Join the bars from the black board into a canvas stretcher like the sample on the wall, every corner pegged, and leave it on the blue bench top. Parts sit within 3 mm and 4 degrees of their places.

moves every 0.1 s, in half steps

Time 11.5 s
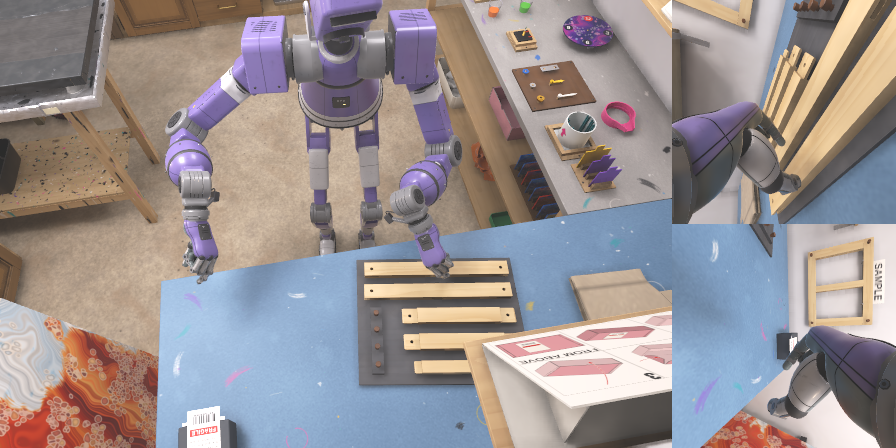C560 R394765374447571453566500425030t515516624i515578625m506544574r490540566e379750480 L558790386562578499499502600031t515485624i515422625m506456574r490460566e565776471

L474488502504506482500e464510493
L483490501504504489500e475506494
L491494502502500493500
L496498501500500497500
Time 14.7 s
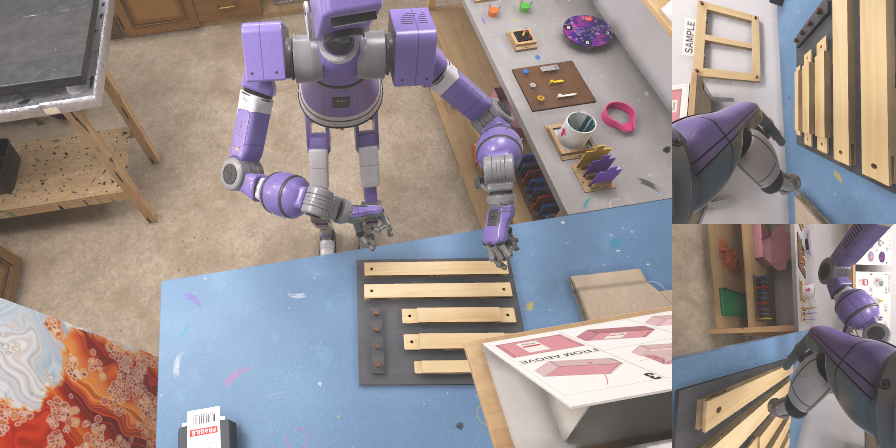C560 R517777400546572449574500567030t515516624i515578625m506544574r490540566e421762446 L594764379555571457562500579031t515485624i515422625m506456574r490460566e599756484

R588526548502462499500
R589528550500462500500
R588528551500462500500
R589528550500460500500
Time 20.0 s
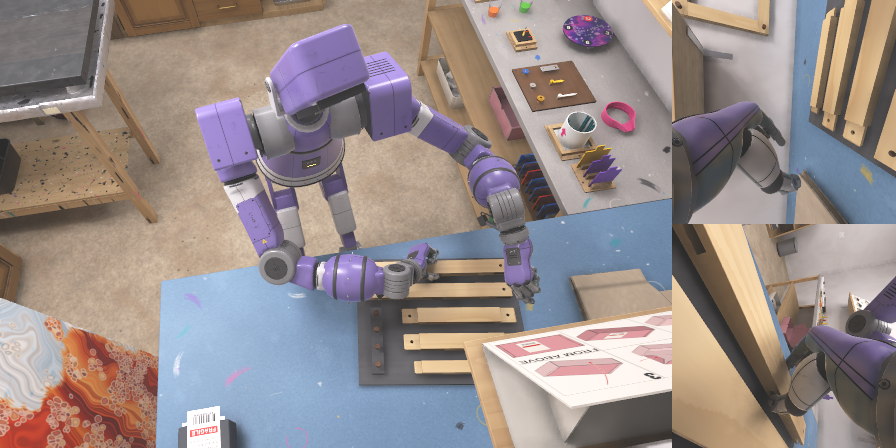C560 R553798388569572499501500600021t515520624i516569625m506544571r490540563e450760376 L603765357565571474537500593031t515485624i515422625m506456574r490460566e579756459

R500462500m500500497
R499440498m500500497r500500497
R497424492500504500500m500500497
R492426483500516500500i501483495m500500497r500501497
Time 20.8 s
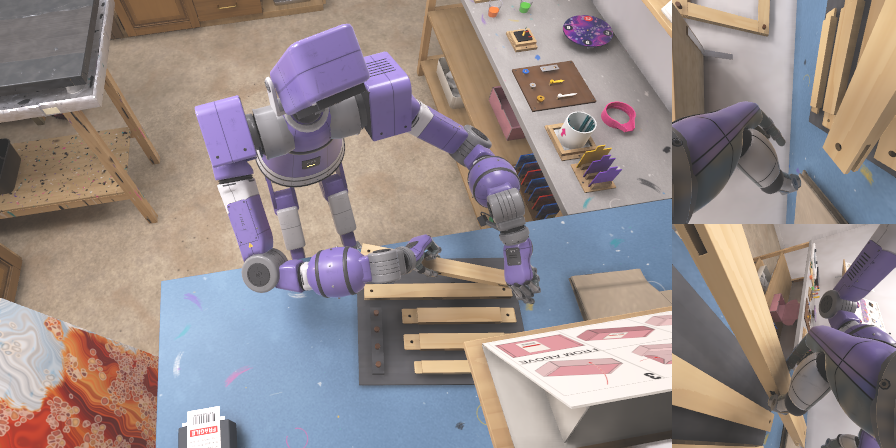C560 R549776379567572481527500596021t515520624i515569625m506544564r490542557e441754368 L603765357565571474537500593031t515485624i515422625m506456574r490460566e579756460

R472482441502540499500m500501499r500501499
R472488441502540499500
R469492441500540500500
R470492442497540500500
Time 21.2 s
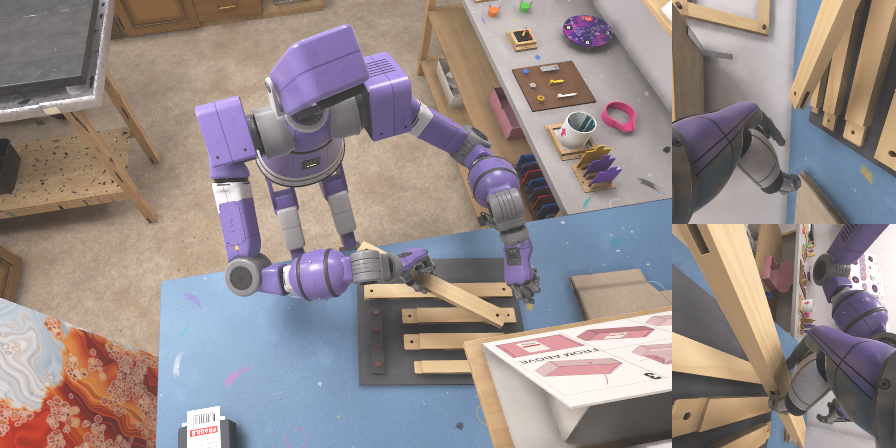C560 R542773366559572463553500584022t515520624i515569625m506545563r490543556e432754366 L603764357565571474537500593031t515485624i515422625m506456574r490460566e579756459

R469494441499540498500
R469494441500540500500
R467496442500540500500
R465496441500540500500
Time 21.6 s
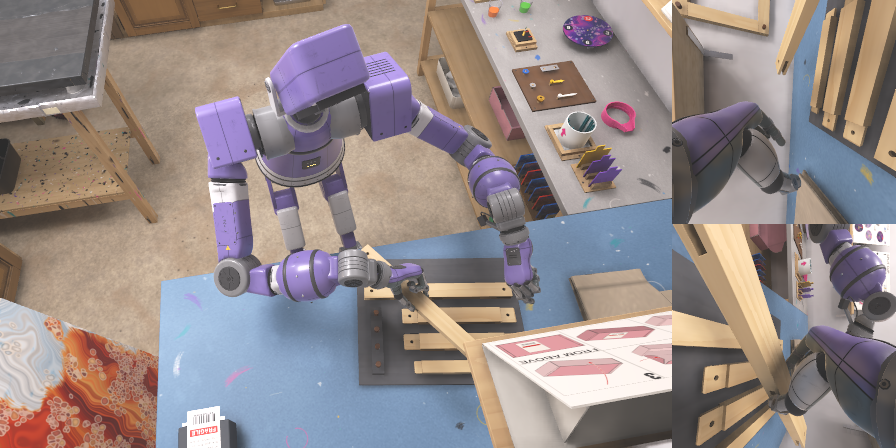C560 R535772353546572448575500566022t516520624i515569625m506545563r490543556e426755367 L603764357565571474537500593031t515485624i515422625m506456574r490460566e579756459

R463498443500540500500
R461498444498540501500
R461498447498540501500
R459498448500540500500
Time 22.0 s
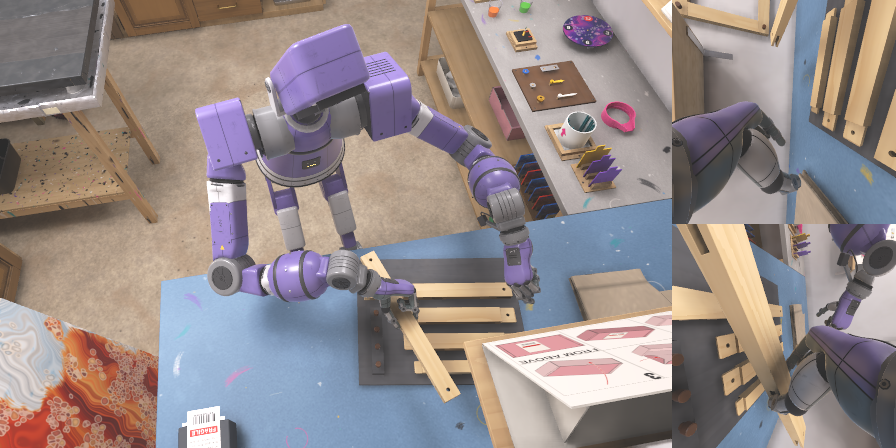C560 R526772341529572437591500542022t515520624i515569625m506545563r490543556e422757368 L603765357565571474537500593031t515485624i515422625m506456574r490460566e579756459

R457500448500540500500
R453498450498540501500t500518496r500501500
R452500454498540501500
R448498457500540500500
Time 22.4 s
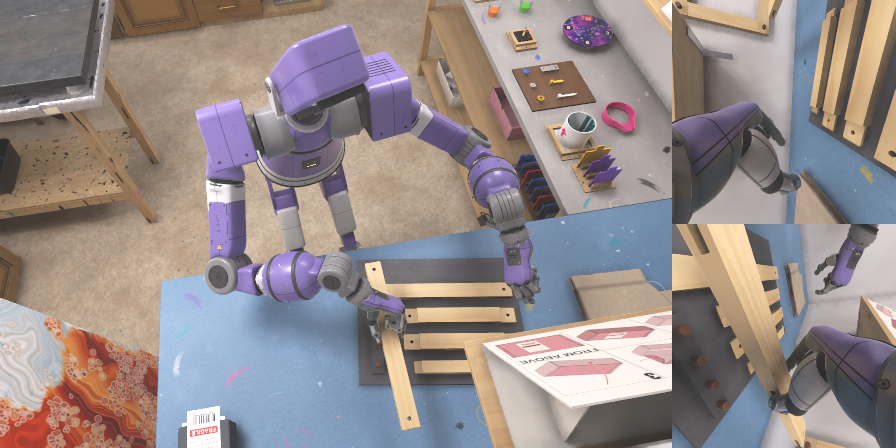C560 R515772330509572431599500514022t515520624i515569625m506545563r490543556e419760370 L603765357565571474537500593031t515485624i515422625m506456574r490460566e579756459

R447498458500540500500
R445498462498540501500
R443500466498540501500
R440500468498540501500
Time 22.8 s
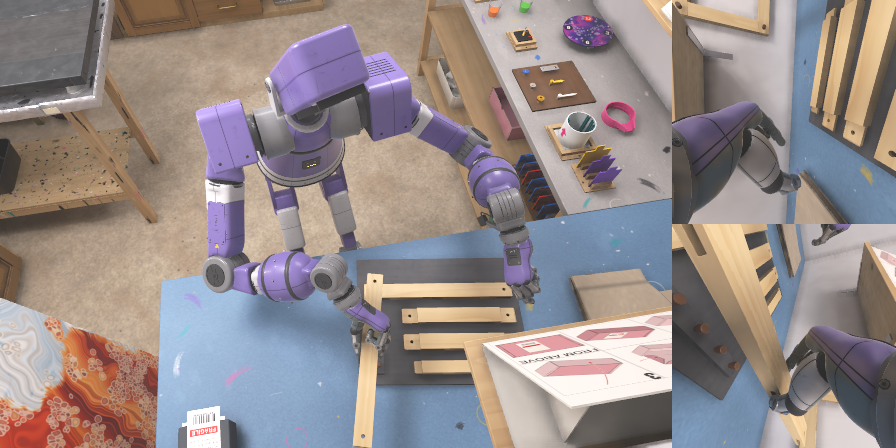C560 R503771322489572431599500484022t515520624i515569625m506545563r490543556e417761372 L603765357565571474537500593031t515485624i515422625m506456574r490460566e579756459

R439500471500540500500
R438498472500542500500
R436500476500540500500
R436500479498540501500
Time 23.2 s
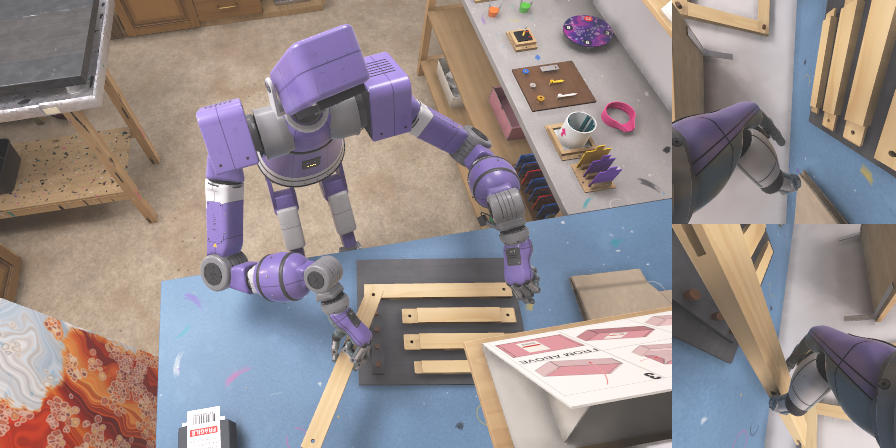C560 R489772317470572438590500457022t515520624i515569625m506545563r490543556e415763374 L603765357565571474537500593031t515485624i515422625m506456574r490460566e579756459

R436500479500540503500
R435500482501540502500
R436500484500540500500
R435500485498540501500
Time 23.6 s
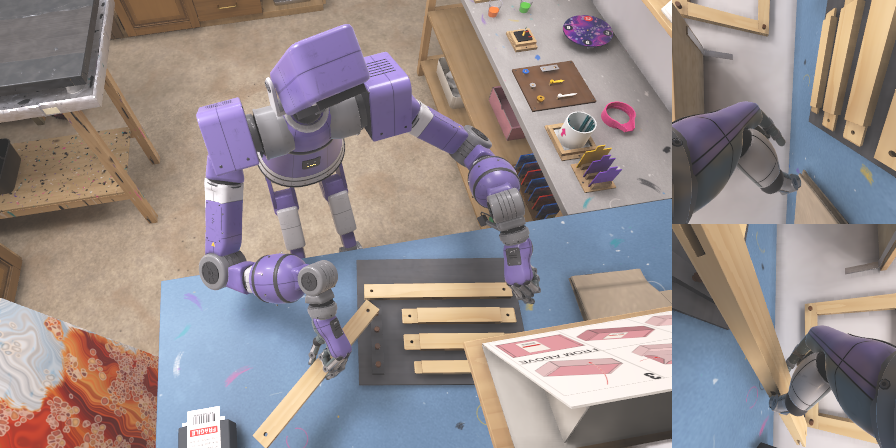C560 R474772313454572449574500433022t515520624i515569625m506545563r490543556e414764375 L603765357565571474537500593031t515485624i515422625m506456574r490460566e579756459

R432498484500540503500
R432498484501540502500
R432500484500540500500
R433500486500540500500e490494497
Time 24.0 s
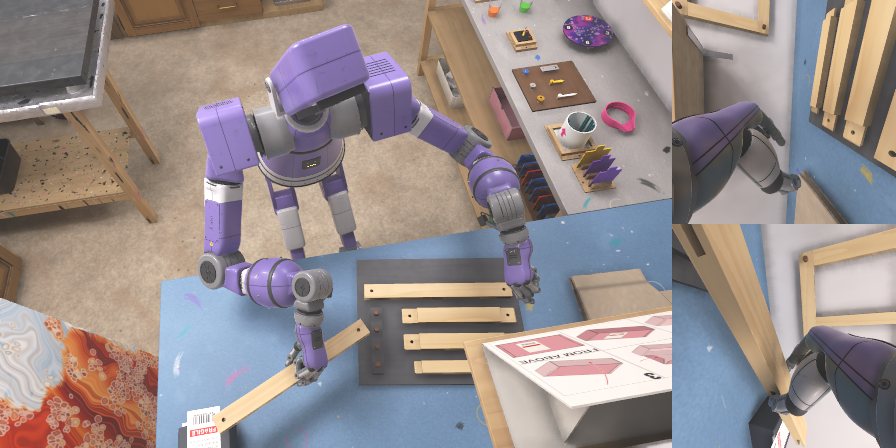C560 R460772311441572464552500414022t515520624i515569625m506545563r490543556e412764375 L603765357565571474537500593031t515485624i515422625m506456574r490460566e579756459

R431500486500540500500e491492495
R431498486500540500500e494492495
R435500488500538503500e495494496
R446498489500532503500
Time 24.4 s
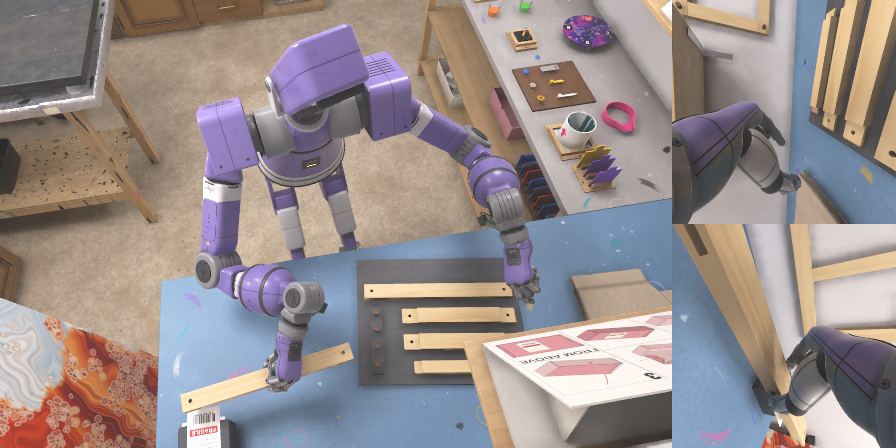C560 R445772309433572483525500403022t515520624i515569625m506545563r490543556e410763375 L603764357565571474537500593031t515485624i515422625m506456574r490460566e579756460

R457498490500524500500
R476498496500514500500
hold
hold
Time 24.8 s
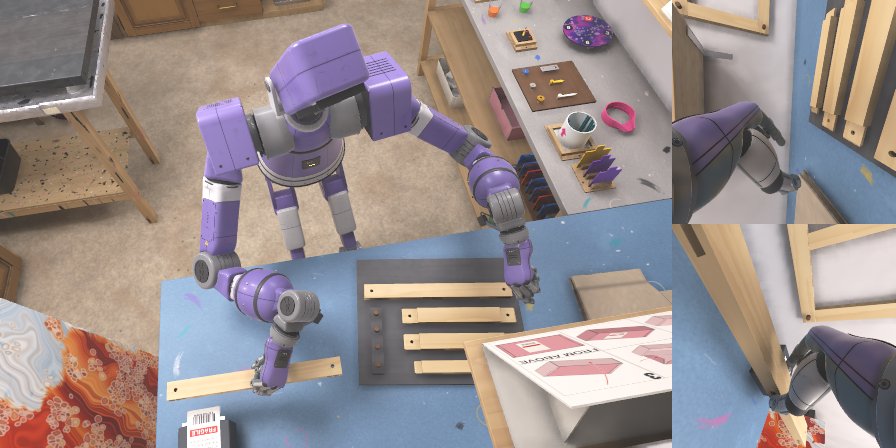C560 R439772308431572491513500401022t515520624i515569625m506545563r490543556e410762374 L603765357565571474537500593031t515485624i515422625m506456574r490460566e579756460

hold
hold
R502518499
R502538499
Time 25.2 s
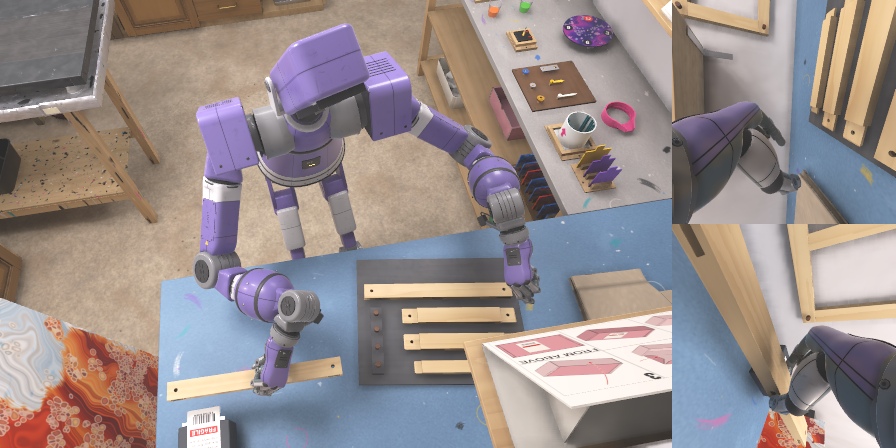C560 R439773308431572491513500401022t515520624i515569625m506545563r490543556e410762375 L603764357565571474537500593031t515485624i515422625m506456574r490460566e579756460

R502560499
R503574500500498500500
R503580500
R503578500
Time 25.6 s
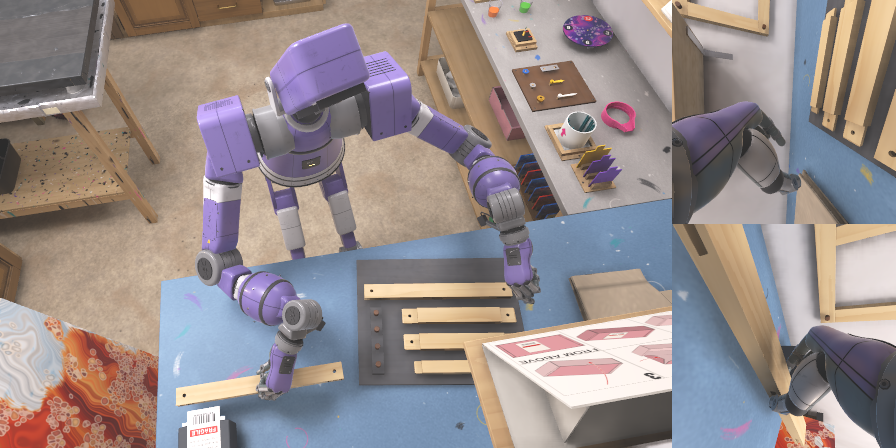C560 R439787308431572491514501401022t515520624i515569625m506545563r490543556e410767379 L603765357565571474537500593031t515485624i515422625m506456574r490460566e579756460

R502566499
R502554499
R500542500e498506507
R501532502
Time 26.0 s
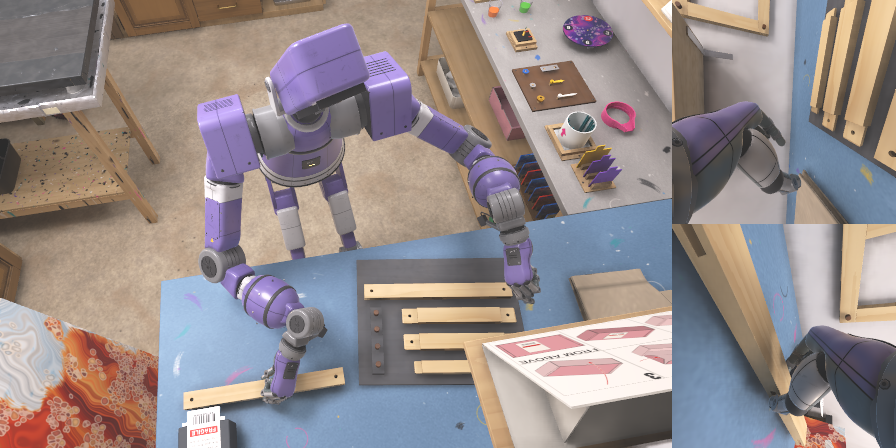C560 R440799308431572491514500401022t515520624i515569625m506545563r490543556e410770382 L603765357565571474537500593031t515485624i515422625m506456574r490460566e579756460

R500520500
R500512500t500513497i502488497
Rt500504499i501496499
Rt500499500i500501500
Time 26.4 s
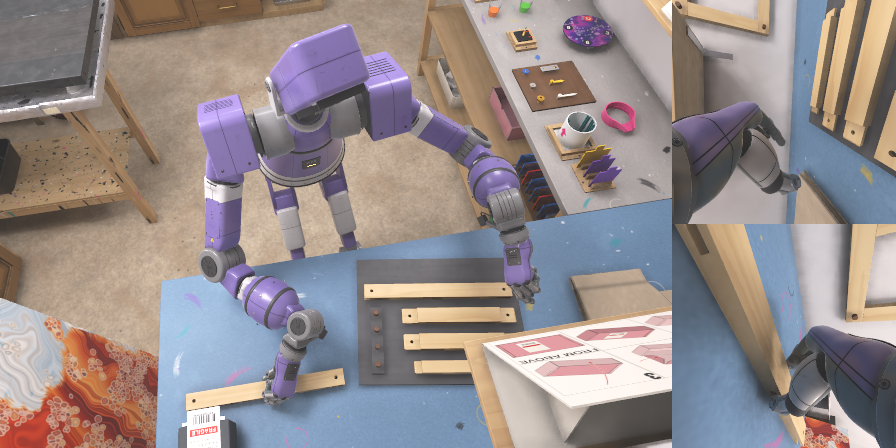C560 R440802308431572490514500401022t515519624i515569625m506545563r490543556e410770383 L603764357565571474537500593031t515485624i515422625m506456574r490460566e579756460

R500500500t500499500i500501500
Rt500498500i500501500
Rt500498500i500502500
Rt500495500i500507500m500500502r500499501
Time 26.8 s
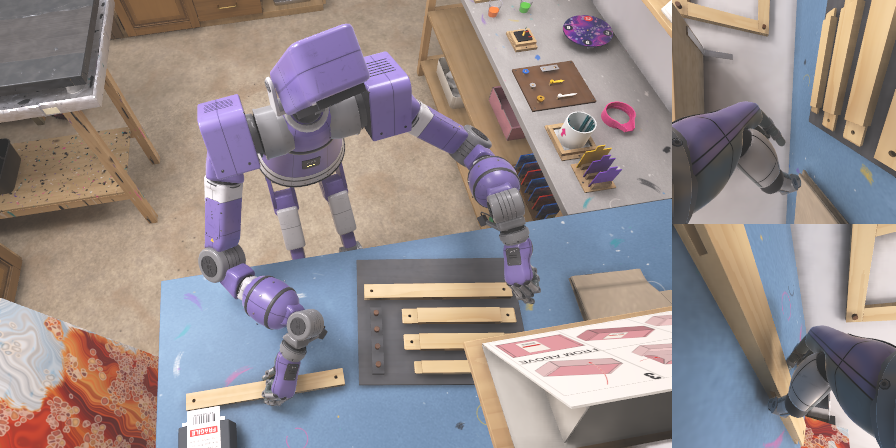C560 R439802308431572490514500401026t515517624i515571625m506545563r490543556e410770383 L603764357565571474537500593031t515485624i515422625m506456574r490460566e579756460

Rt500495500i500508500m500499506r500498505
Rt500497500m500500506r500499505
Rt500501500m500500506r500499505
Rm500500505r500499505
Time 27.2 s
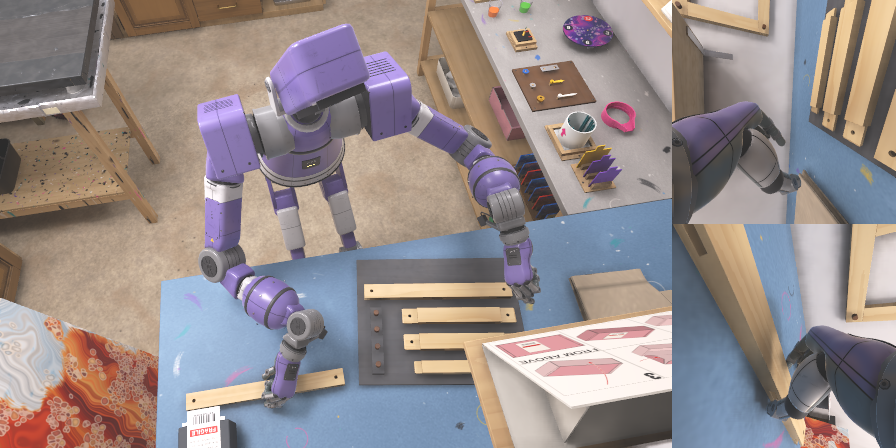C560 R440802308431572490514500401034t515513624i515579625m506544569r490542561e410770383 L603765357565571474537500593031t515485624i515422625m506456574r490460566e579756460

R500492500m500499504
R500484500m500499503r500499503
R500470500
R500460500m500500501
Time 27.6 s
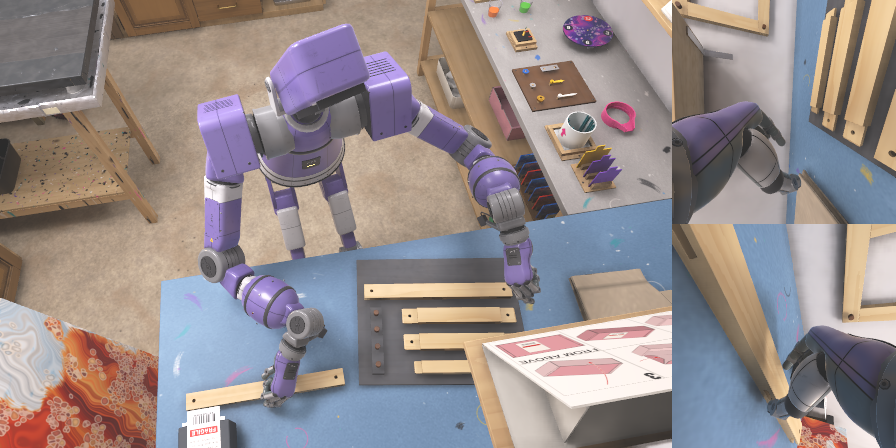C560 R440799308431572490514500401032t515514624i515579625m506543574r490540566e410769382 L603765357565571474537500593031t515485624i515422625m506456574r490460566e579756460

R500442500
R500428500500498500500
R498422501500486500500
R497426502500474500500 L498500497t500497500i500503500
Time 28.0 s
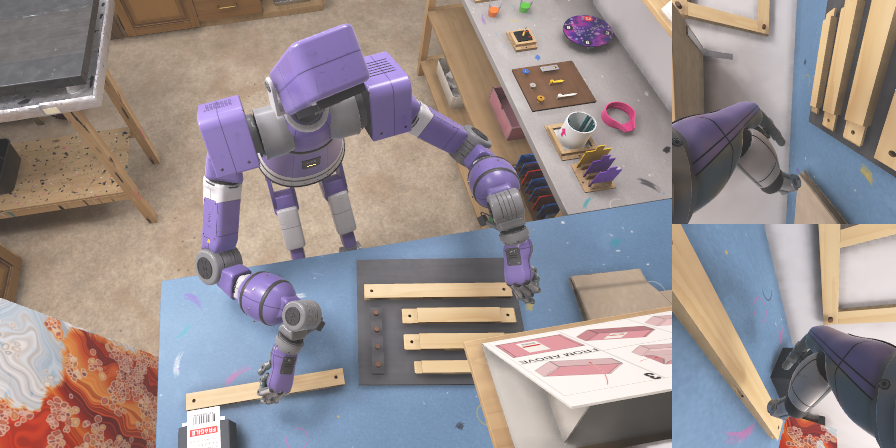C560 R440785308432572487518500402032t515514624i515579625m506543574r490540566e408767379 L604765357565571474537500593031t515485624i515422625m506456574r490460566e579756460

R493426501498468501500e453474488 L481500482500496500500i500502500
R490432500500466503500 L463504463500490500500t500492499i501508499m500500498r500500499
R481436495501462502500 L442512439499486498500t500497500i500503500m500500499r500500501
R471446489500464500500 L428520427500482497500t500495499i500506499r500500499
